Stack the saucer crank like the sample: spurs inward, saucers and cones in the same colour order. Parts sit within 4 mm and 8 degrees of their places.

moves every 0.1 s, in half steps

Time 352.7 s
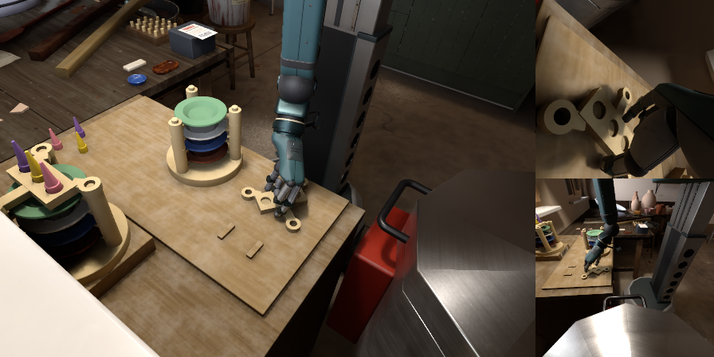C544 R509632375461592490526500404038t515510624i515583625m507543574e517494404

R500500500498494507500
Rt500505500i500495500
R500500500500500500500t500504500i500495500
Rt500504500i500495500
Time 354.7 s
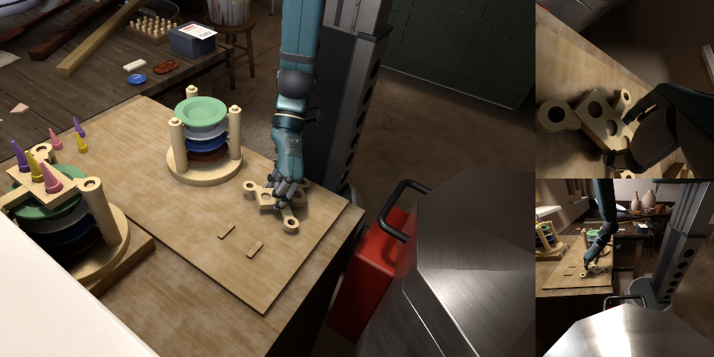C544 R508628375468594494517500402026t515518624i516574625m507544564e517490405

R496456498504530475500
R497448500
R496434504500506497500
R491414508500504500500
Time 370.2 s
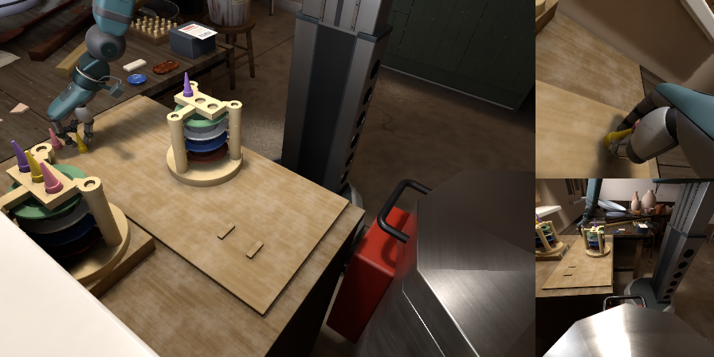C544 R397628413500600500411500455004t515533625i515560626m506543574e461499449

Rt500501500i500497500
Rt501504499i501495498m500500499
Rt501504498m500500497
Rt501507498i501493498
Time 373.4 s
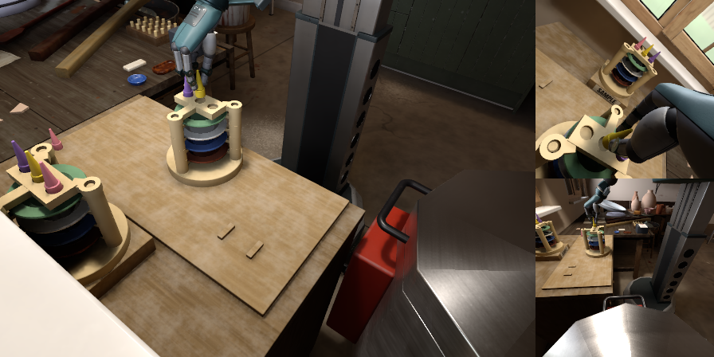C544 R469584408500600500433501426002t515533625i516558626m506543569e488443435

hold
R500502500
R500510500
R500518500501498501500
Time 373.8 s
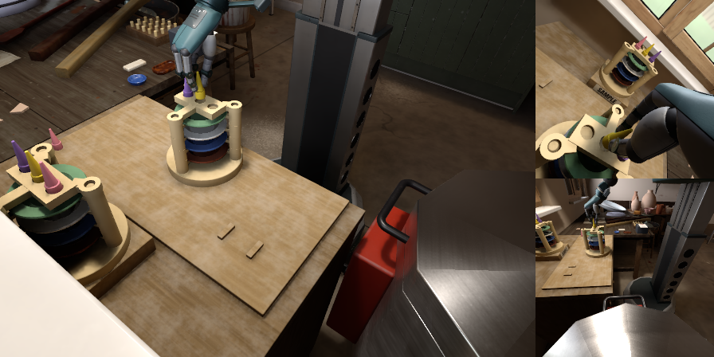C544 R469585408500600500433501426002t515533625i516558626m506543569e488444434

R500520500
R500516500
R500508500
hold
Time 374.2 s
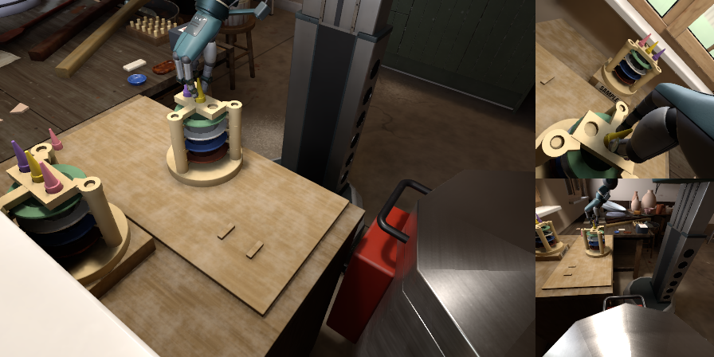C544 R469588408500600501433501425002t515533625i516558626m506543569e487447433

hold
R500500500t500505499i501495499m500500499
Rt500502500i500498500
Rt500499500i500501500m500500501
Rt500497500i499503500m500500501
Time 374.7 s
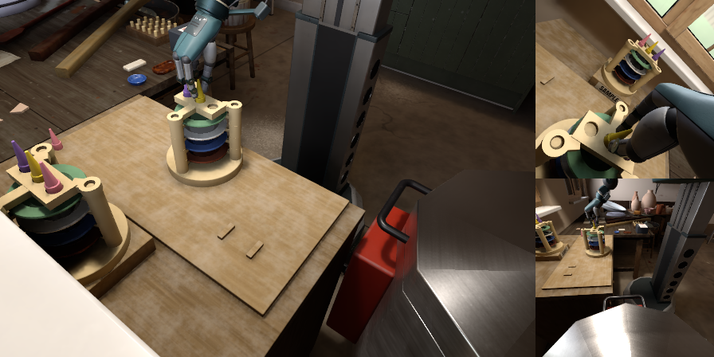C544 R469588408500600501433501425004t515532625i516558627m506543569e487447433

Rt500495499i499505499
Rt500494500i499508499m500500502
Rt500498500i499506499m500500502
Ri500503500m500500502
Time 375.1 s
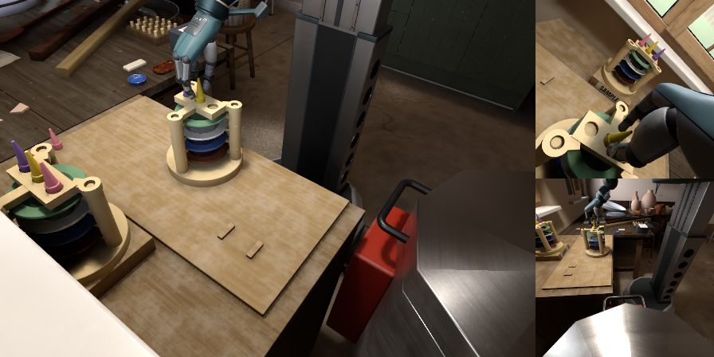C544 R469588408500600501433501425012t515528625i515565625m506543571e487447433

R500496500t500502500m500500502
R500472500i500499500m500500502
R500442500m500500502
R490412501500502500500
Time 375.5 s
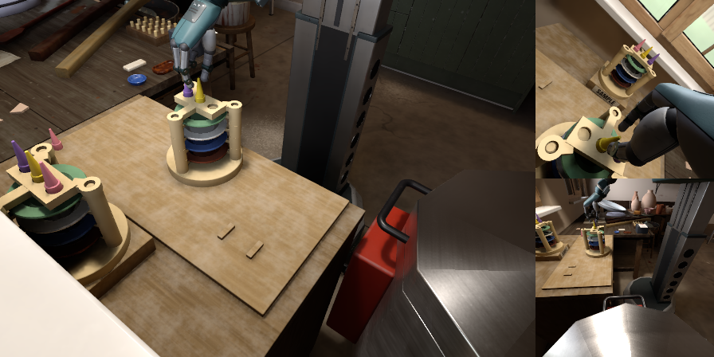C544 R469580408500600501433500426010t515529625i515565626m506543573e489441436

R474402504500506500500t500498500i500502500
R439442509500514500500
R406498514500520500500
R387540514500522500500
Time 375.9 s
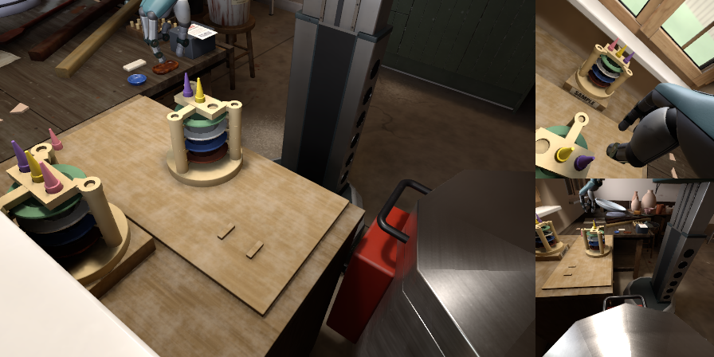C544 R454572410500600500426500433013t515527625i515566626m506544574e490432445

R386556516500520500500
R388562519500520500500
R388564519500518500500
R388564519499516501500
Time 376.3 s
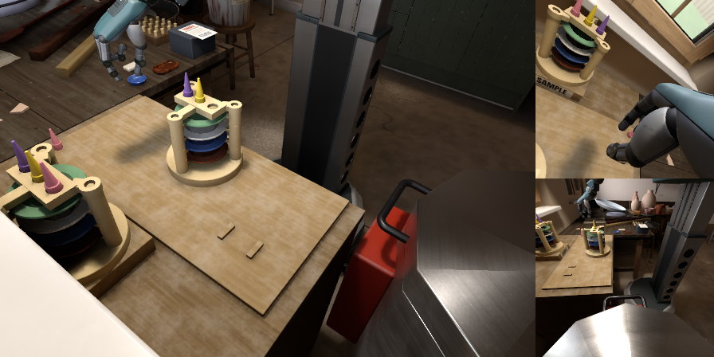C544 R434583412501600501418501443013t515527625i515566626m506544574e477446446

R388564519500516503500
R390564520500514503500
R391564519500514503500
R390564517500514500500
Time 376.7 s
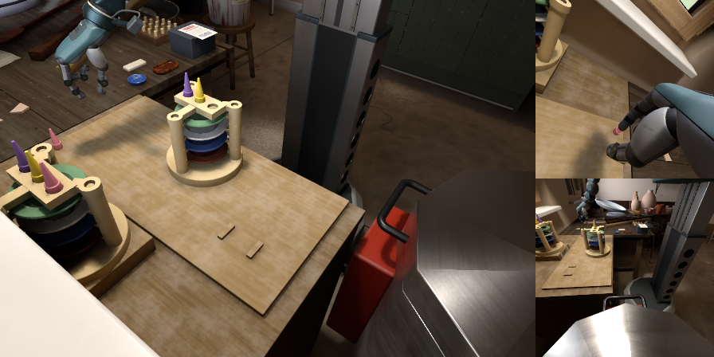C544 R409598416501600500412501453013t515527625i515566626m506544574e465463449

R390564517500512500500
R390564517500510503500
R395562518500510503500
R414554515500508503500
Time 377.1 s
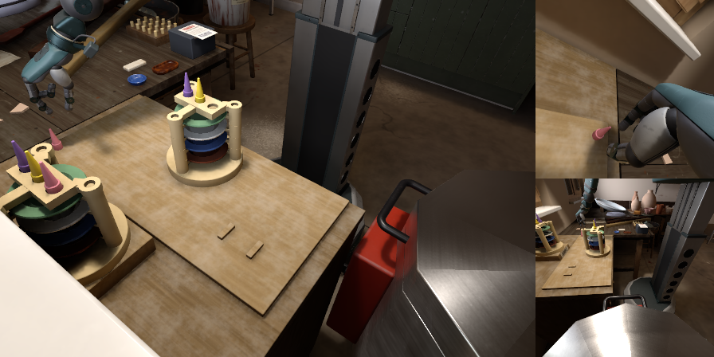C544 R389609419501600501409501460013t515527625i515566626m506544574e458483453

R437544510500506503500
R467526508
hold
hold
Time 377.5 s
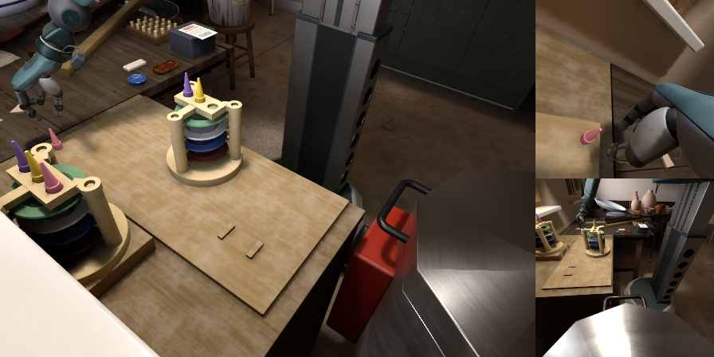C544 R380615420500600500407501462013t515527625i515567626m506544574e457495455

hold
R504524480500498500500
R506550465500494500500
R506562471
